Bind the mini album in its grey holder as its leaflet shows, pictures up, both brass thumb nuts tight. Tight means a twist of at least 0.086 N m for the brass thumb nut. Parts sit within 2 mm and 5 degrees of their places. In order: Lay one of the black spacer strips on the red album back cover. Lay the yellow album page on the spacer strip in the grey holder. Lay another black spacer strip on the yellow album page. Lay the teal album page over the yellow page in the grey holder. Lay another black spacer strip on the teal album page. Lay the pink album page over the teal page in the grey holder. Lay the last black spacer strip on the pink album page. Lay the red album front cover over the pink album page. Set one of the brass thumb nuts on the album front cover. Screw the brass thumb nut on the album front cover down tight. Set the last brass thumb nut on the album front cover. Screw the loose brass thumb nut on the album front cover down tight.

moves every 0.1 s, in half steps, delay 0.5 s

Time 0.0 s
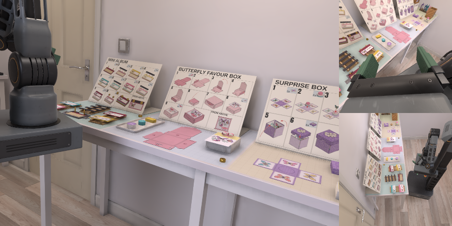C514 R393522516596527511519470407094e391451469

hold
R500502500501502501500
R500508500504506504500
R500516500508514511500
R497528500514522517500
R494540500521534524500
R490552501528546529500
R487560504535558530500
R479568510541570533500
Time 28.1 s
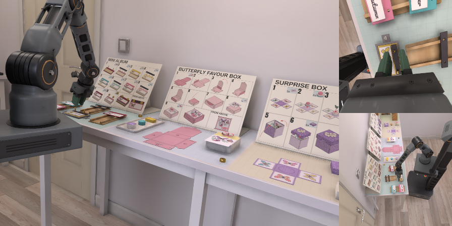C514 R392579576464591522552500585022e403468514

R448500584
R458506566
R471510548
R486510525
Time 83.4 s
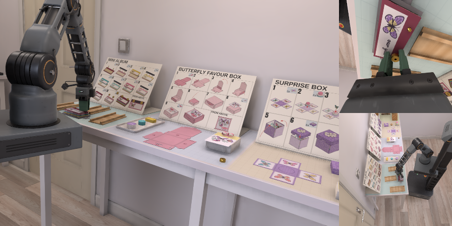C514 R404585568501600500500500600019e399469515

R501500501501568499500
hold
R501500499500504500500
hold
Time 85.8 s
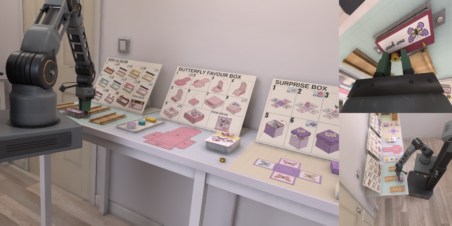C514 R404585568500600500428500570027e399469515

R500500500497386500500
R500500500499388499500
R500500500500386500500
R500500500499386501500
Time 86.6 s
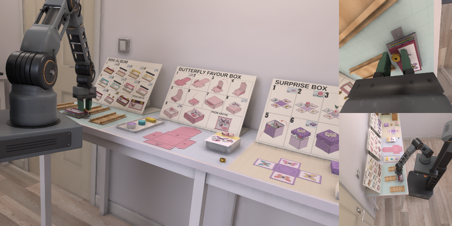C514 R404585568501600499437500422027e399469516

R500500500500386500500
R500500500499388501500
R500500500499394501500
R500500500500432500500
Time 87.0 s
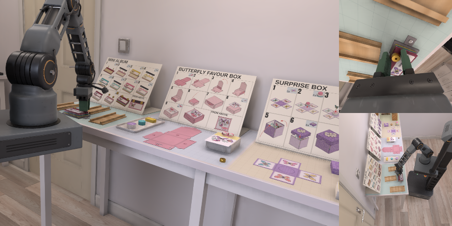C514 R404585568501600499515499401027e399469516

hold
R500498500500496500500
hold
hold
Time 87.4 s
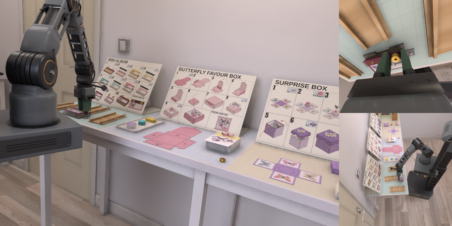C514 R404585568501600500583499445027e399469516

R500500500500506500487
R500500500500510500500
R500500500500512500500
R500500500500520500500
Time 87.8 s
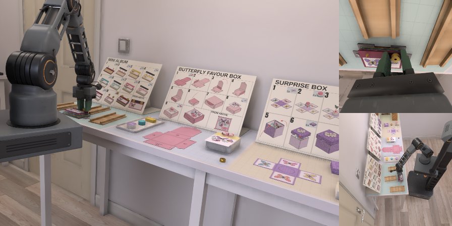C514 R404585568501600500596499472027e399469515

R500500500500554500500
R500500500501590499500
R500500500501608499500
R500500500500612500500
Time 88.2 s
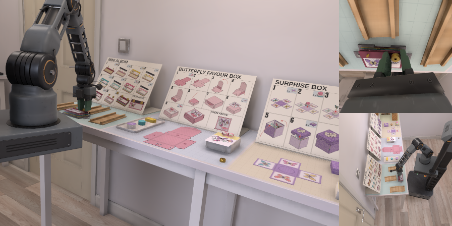C514 R404585568501600500595499469021e399469515

R500502500500614500500
R500500500501614499500
R500500500501612499500
R500500500503612500500
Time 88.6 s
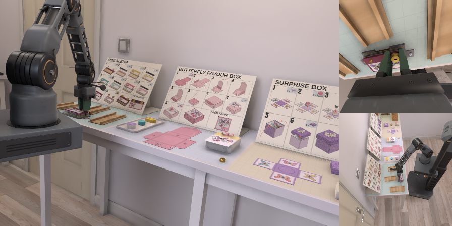C514 R404585568501600500577499436019e399469515

R500500500503612500500
R500500500500614500500
R501500501500614500500
R501500501501612499500
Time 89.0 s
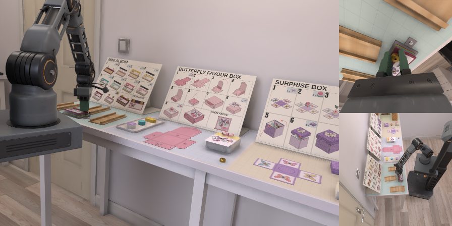C514 R404585568501600499515499401019e399469516

R501502501501612499500
R501502501503612500500
R501500501503614500500
R501502501501614499500
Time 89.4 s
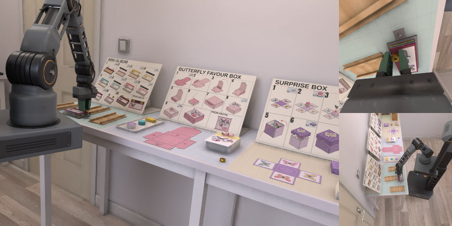C514 R404585568501600500438500421019e399469515

R501502501501612499500
R501502501501612499500
R501502501503612500500
R501500501503612500500
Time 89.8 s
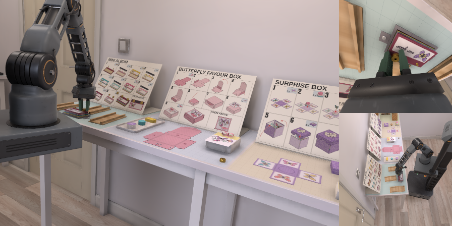C514 R404585568500600500400500502019e399469515

R501500501503614500500
R501500501500614500500
R503502500501612499500
R503502500503612500500
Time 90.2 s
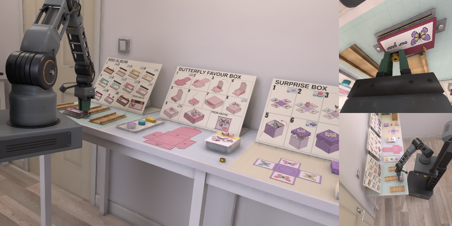C514 R404585568501600500434501575019e399469515

R503500500503614500500
R501500501501614499500
R501502501501612499500
R501500501501604499500
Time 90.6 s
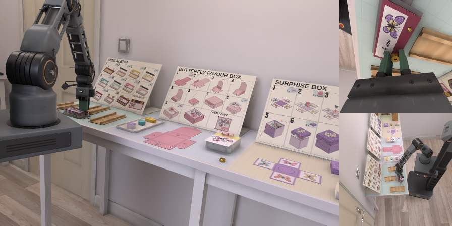C514 R404585568501600500510500599019e399469516

R501500501501568499500
hold
R500500500500504500500
hold
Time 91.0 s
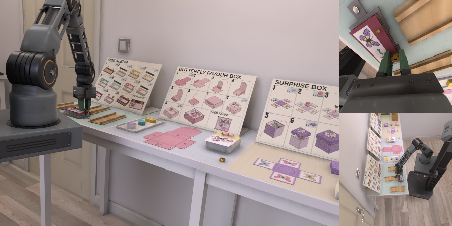C514 R404585568501600500580500560019e399469515

hold
R500500500500496500510
R500500500500486500509
R500500500500448500500
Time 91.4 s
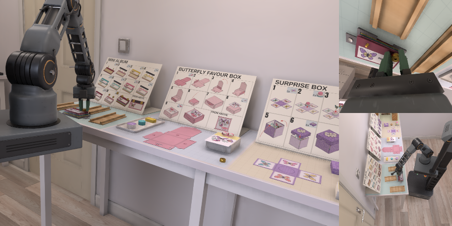C514 R404585568501600500599499514019e399469516

R500500500500410500500
R501500499499390501500
R501500499499386501500
R500500500499386501500
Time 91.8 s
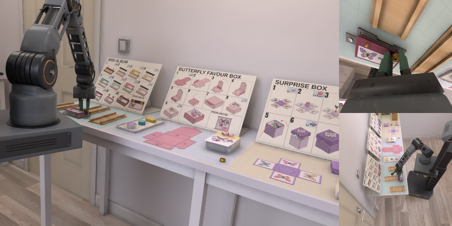C514 R404585568501600499599499516020e399469516

R500500500499386501500
R500500500499386501500
R500500500499386501500
R500500500499386501500
